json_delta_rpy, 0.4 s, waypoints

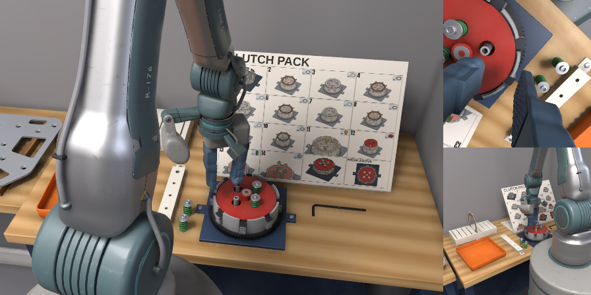R 385 32 119, -2 2 -100, -64 77 3, 34. Camera -203 -259 754, 70 33 -64, 43 -90 0

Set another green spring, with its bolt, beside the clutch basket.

{"arm": {"position": {"x": 12.1, "y": -75.8, "z": -18.1}, "rotation": {"roll": 1.0, "pitch": 0.6, "yaw": 21.4}}}
